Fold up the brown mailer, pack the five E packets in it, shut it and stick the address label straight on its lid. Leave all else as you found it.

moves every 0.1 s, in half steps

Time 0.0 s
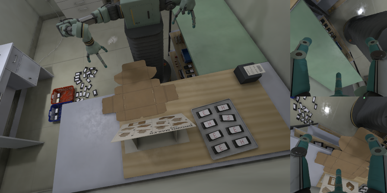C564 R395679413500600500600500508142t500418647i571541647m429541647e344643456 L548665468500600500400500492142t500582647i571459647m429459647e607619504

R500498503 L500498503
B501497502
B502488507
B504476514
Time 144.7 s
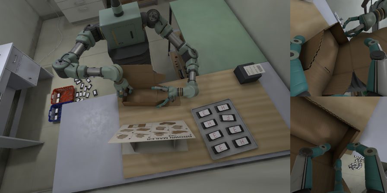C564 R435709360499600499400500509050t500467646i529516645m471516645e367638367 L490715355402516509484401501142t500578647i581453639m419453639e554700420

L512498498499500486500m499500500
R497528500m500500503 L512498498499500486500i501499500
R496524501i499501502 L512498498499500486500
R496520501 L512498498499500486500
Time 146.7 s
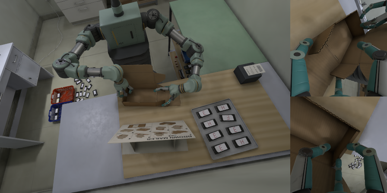C564 R435709359499600500400499509049t500467646i528516647m471516647e367638367 L497718354415552507448415505130t500561647i568460646m432461647e560688419

L500502500500500497500t500498500
Ri501501501 L498502501
L498502501
L498502501t500501501i487508504m513507503
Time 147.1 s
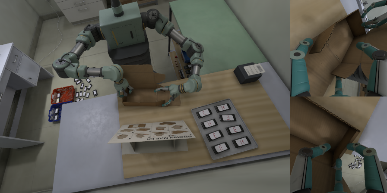C564 R435709359499600500400499509050t500467646i528516647m472517646e367638367 L498719354415553508447415505128t500559647i568460646m432461647e561688419

Lt500487501i468519504m531518504
Lt500503499i495503499m504502499
L497500500t500501499i509495497m491495497
Lt500504499
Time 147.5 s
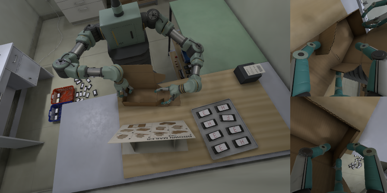C564 R435709360499600500400499509050t500467646i529517647m472517646e367638367 L498719354415553507447415505111t500558647i557467648m443467648e560688419

Lt500498500m491495498
Ri501501500m498500501 L498498501t500494500
Lt500494500i487508502m514508502
Rm498500502 Lt500482498i467519502m533519502
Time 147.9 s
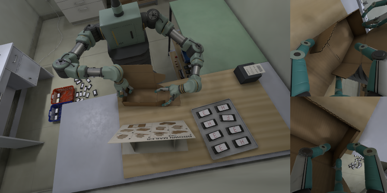C564 R435709360499600500400499509050t500467646i529517646m472517646e367638367 L498719354415553508447415505117t500553647i563464647m437464647e560688419

Ri501501501 Lt500502500i496502500m504503500
L497498500t500504500i510494498m490494498
Ri501501502m498499503
Lt500501500
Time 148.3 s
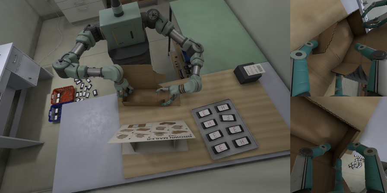C564 R435709360499600500400499509050t500467646i529517646m472517646e367638367 L498719354415553508447415505112t500552647i561465648m440465647e560688419

Lt500498500i485509501m515509501
Rm497499502 Lt500483498i464521499m536521498
Lt500471494i450529492m550529491
Lt500477495i463521492m537521491
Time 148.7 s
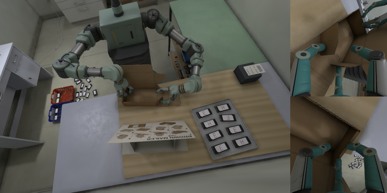C564 R435709360499600500400499509050t500467646i529517647m472517647e367638367 L498719354415553507447415505060t500537645i534480647m467481647e560688419

Rm497499502 Lt500477493i472516487m527516488
Lt500519504i522487503m477487504
Lt500528506i537479505m462478506
Li543476504m456475506
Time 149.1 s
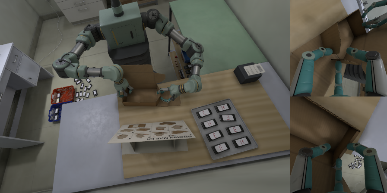C564 R435709360499600500400499509050t500467646i529517647m472517647e367638367 L498719354415553507447415505060t500539646i532481646m468481646e560688419

Li530483498m470483499
Rm496499502 Lt500503500i511494498m488493498
Li493504501m506504501
Li487508502m513508501
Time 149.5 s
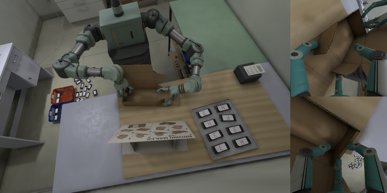C564 R435709360499600500400499509050t500467646i529516647m472517647e367638367 L498719354415553508447415505104t500551647i556468645m444467645e560688419

Li488507501m512507501
Li491505501m509506501
Li493504500m507504500
Lm506504500
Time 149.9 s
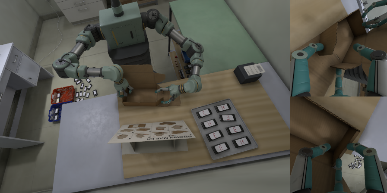C564 R435709360499600500400499509050t500467646i528516647m472517647e367638367 L498719354415553508447415505087t500551647i544475647m455474647e560688419

Li496502500
hold
hold
Lm502501500
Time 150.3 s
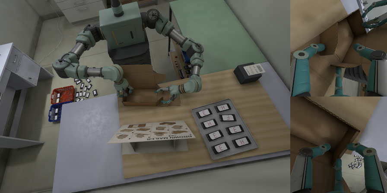C564 R435709360499600500400499509050t500467646i528516647m472517647e367638367 L498719354415553508447415505083t500551647i542476647m458476647e560688419

Li499500500
R496518501 L493498503500498500500m501500500
L487498506
R496516501 L476498509500496500500i500500499
L469498509500496500500m499500500
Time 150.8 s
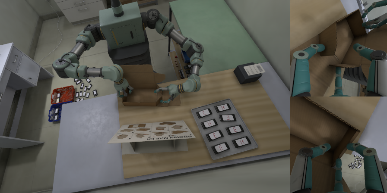C564 R435709359499600500400499509049t500467646i528516647m471516647e367638367 L496719355415553506447415504083t500551647i542475646m458475647e561689420

L464498506i501500500
L460498504
R497516503i502502502 L457498504i501501501m499500500
L455500505i501501501m499501500
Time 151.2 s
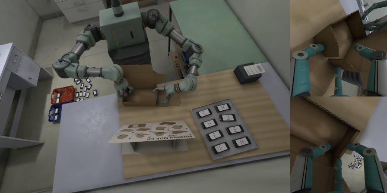C564 R435709359499600500400499509050t500467646i528516647m471517647e367638367 L491719356416553505447415503085t500551647i543474646m458474646e560690420

L454500504
L454500504i502502500m498502500
Ri503502501 L456498502m498502500
R497516503 L460498504
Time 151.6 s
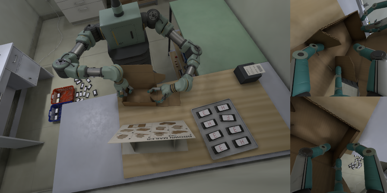C564 R435709359499600500400499509049t500467646i528516647m471517647e367638367 L484720356415553505447415503085t500551647i544474647m457474646e558692419

R497512503 L467498504
R496512501 L477498503
R494512499500498497500 L483498501500498500500
R490512498 L486498501
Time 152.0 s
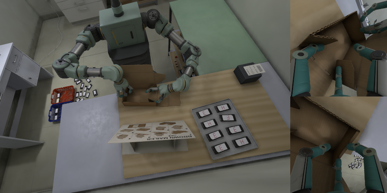C564 R435709359499600500400499508049t500467646i528516647m471516647e367638367 L481719356415553505447415503085t500551647i543475646m457475646e557693418

R485512491499494498500m496500501 L483498501500494500500
R477512485499492498500i504503501 L477498500500492500500
R470512478499488498500 L472500500500488500500
R466510474499486498500i505503501m500502501 L468500498500486500500
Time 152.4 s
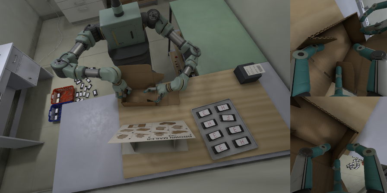C564 R432709357500600500400500504051t500467646i527516646m467514647e364638368 L478720356415553501447415500085t500551647i543475646m456475646e557694419

R463510473499486498500 L465500498500484500500m498501501
R465510472499486498500m502503501 L466498499500484500500
R467510475499486498500i505502501 L470498501500486500500
R474510480497488500500m503503501 L477498500500490500500i502500501
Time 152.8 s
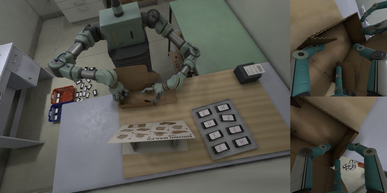C564 R428709353500600501400500496051t500467646i528517646m468514647e360638369 L473720356416553494447416496085t500551647i543476647m456475647e557696420

R480510485m504504501 L483498498500492500500
R486510488m504504501 L492498499
R489510493499498498500m505505501 L503498500i502499500m499500499
Rm505505501 L518496503
